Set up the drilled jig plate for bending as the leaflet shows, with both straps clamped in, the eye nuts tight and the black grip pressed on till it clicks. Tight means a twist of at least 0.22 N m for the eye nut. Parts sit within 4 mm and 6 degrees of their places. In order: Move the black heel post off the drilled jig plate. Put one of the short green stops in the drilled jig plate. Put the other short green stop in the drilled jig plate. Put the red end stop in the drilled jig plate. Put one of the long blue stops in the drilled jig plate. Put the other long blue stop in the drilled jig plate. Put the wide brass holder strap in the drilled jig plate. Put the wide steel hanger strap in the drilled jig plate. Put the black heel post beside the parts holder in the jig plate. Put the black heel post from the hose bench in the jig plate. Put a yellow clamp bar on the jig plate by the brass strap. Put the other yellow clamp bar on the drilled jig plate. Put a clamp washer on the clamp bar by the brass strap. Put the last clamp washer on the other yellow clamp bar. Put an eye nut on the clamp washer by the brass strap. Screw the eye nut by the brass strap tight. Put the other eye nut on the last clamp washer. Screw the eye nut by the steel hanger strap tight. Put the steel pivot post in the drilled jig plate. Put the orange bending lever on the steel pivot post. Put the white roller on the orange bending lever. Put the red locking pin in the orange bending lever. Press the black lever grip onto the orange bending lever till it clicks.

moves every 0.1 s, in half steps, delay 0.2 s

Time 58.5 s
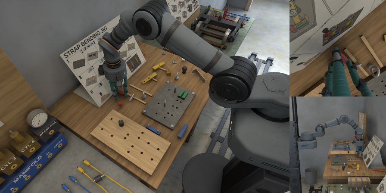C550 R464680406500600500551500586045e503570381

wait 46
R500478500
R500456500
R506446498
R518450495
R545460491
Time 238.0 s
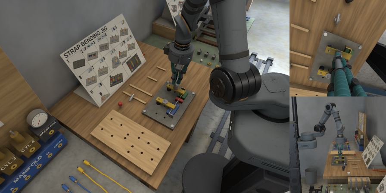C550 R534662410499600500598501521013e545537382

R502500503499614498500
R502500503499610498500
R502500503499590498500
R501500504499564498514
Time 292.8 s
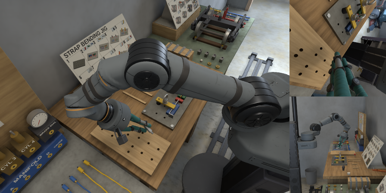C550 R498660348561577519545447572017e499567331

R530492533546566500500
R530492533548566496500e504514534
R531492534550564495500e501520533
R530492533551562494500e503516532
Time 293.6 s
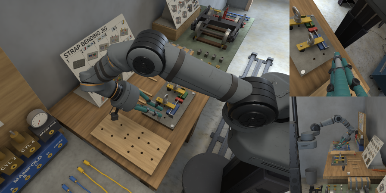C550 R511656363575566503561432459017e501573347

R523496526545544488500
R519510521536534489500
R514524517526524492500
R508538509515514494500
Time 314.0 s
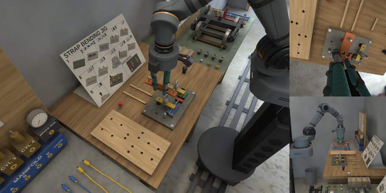C550 R514642375501600502456499590036e564538376

R502546492
R500548500
R500550500
R500550500e484528491
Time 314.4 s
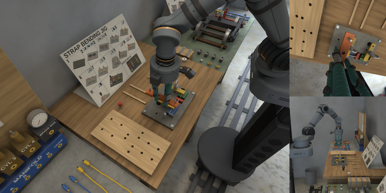C550 R514650372501600501455500589036e560542374

R500548500501500502500e484528491
R502546499
R501542502
R499536503
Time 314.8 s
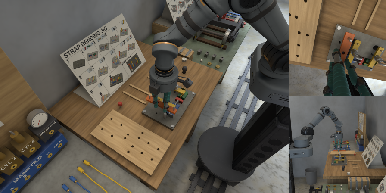C550 R514663371501600501455500589036e556548372

R500524500
R500514500
R500506500
R500502500
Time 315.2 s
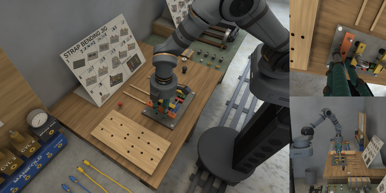C550 R514669371501600501455500589036e553552372

hold
hold
hold
R498498504
R496500505
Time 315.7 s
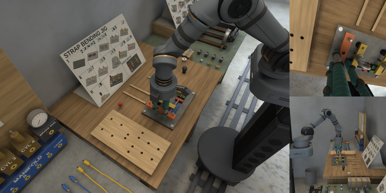C550 R514670371501600501455500589036e553552372

R495504503
R498508501
R500508500
R502508499
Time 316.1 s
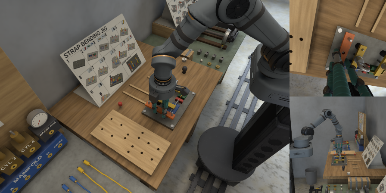C550 R513671372501600501455500589036e551553373

R500508500
R500508500
R500510500
R500510500
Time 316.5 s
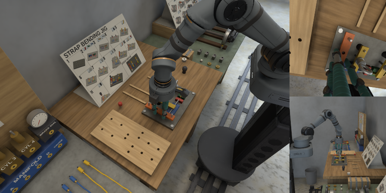C550 R513674372501600501455500589036e551555373

R500508500
R500508500
R500508500
R500508500
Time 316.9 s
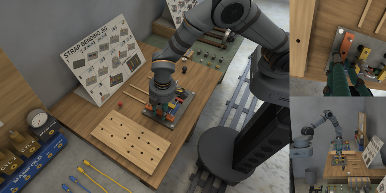C550 R513676372501600501455500589036e549556372

R501508502
R501508502
R500510500
R500510500
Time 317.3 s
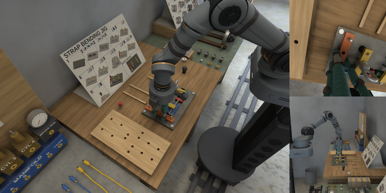C550 R513679372501600501455500589036e549558373

R500508500
R500498500
hold
hold
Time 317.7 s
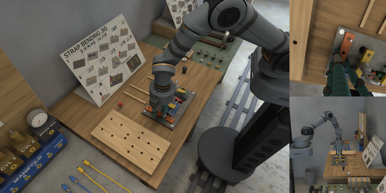C550 R513679372501600501455500589036e548558373

hold
hold
hold
R500500500500500500515
R500500500500500500509
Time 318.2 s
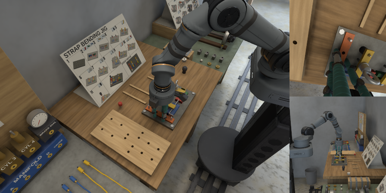C550 R513679372501600501455500589036e548558373

hold
hold
R500492500
R502470499
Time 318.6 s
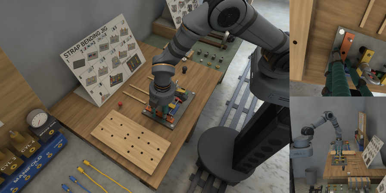C550 R513679372501600501455500589045e548558373

R502448499
R500436500
R501430502
R500430500
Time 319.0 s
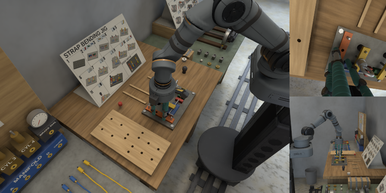C550 R513671372500600501455500589045e553551373

R500430500
R499430503
R507438517
R519460545
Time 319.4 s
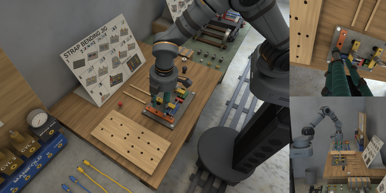C550 R513653372500600501455499589045e560543374

R530484574
R539506599
R546518612
R548522615
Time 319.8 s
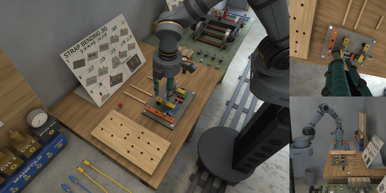C550 R518648384500600501455499589045e565537382

R547522613e507498563
R547522613e509502562
R548522612
R547522613
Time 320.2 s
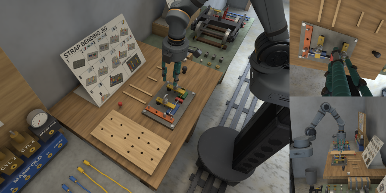C550 R529653410500600500455500589045e567536397

R546524616
R548524615500500500500
R547522613
R547520613
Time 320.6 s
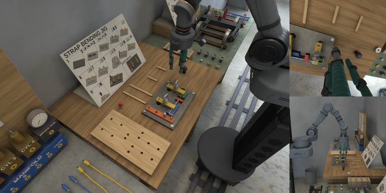C550 R539658435501600500455500589045e568538416

R546522612
R544520606
R539520595
R530524574
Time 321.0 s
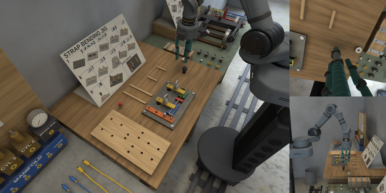C550 R551663463501600499455501589045e570541435

R520530550
R510536525
R503536508e493526515
R500526500e496518501
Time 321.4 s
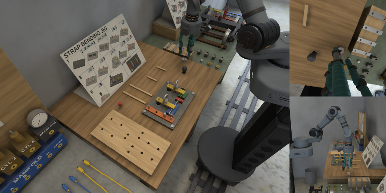C550 R556670475501600499455501589045e571547447

R499514498
R500508500
R500504500
hold
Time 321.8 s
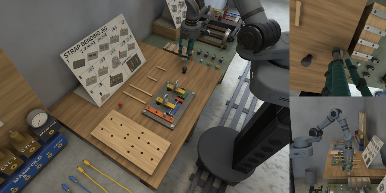C550 R556674475501600500455500589045e570550448

hold
hold
R504512495
R506524491
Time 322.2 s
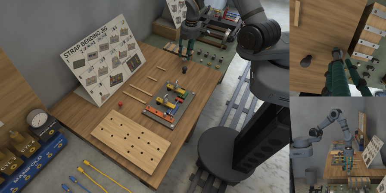C550 R556674475501600500455500589045e570550448

R505530494
R502528499
R500522500
R500516500
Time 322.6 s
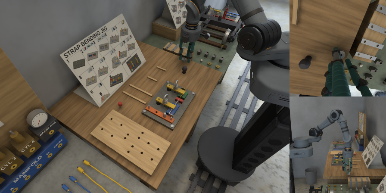C550 R557680473501600500455500589045e569554450

R500510500
hold
hold
R500500500500500500479
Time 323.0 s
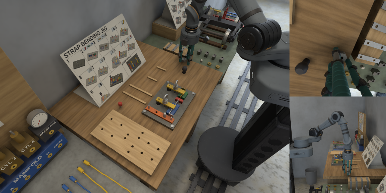C550 R557683474501600500455500589045e568556451

hold
hold
hold
hold
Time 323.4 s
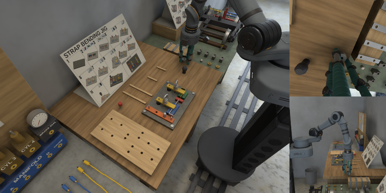C550 R557683474501600500455500589032e568556451

hold
hold
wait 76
R500478500
R500456500
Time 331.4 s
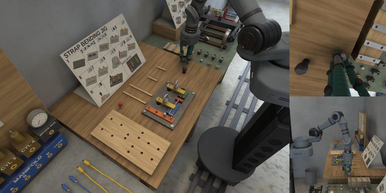C550 R557683474501600500455500589031e568556451

R502446499
R501444497
R498444497
R496444491
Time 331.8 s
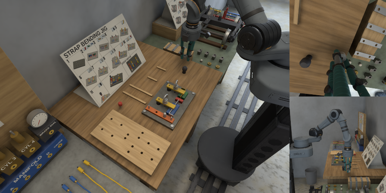C550 R557673473500600501455500589031e571548446

R491454470498502501500
R485464443
R476474412499504498500
R468484391499506498500
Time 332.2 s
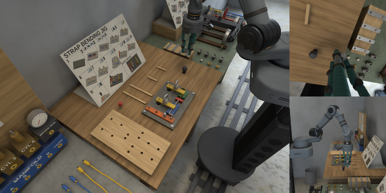C550 R555662469500600500456500590031e574540436

R467488382500506500500
R469486381500506500500
R467486382
R466488380497504499500
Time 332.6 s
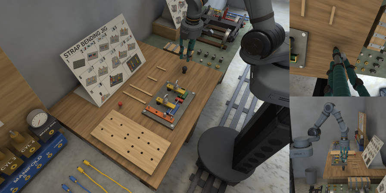C550 R548658441500600501460499592031e572535417

R466488380497506499500
R466486380498506501500
R467486379498506501500e506498418
R467486379498506501500e504502422
